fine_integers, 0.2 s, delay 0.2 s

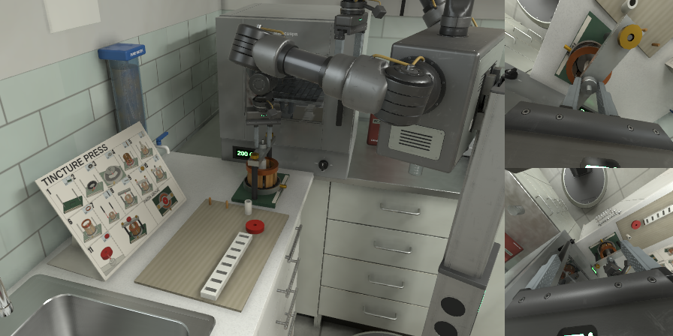R 316 -21 1386, 0 0 -100, 0 100 0, 110. L 553 57 1089, 0 0 -100, 75 66 0, 29. Base. Camera -175 1093 1650, 53 -71 -46, -80 -60 0
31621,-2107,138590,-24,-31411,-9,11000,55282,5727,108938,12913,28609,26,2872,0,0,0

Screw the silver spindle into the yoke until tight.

31625,-2095,138590,-24,-31410,-15,11000,55290,5734,108932,18256,25531,14,2033,-3,-2,2
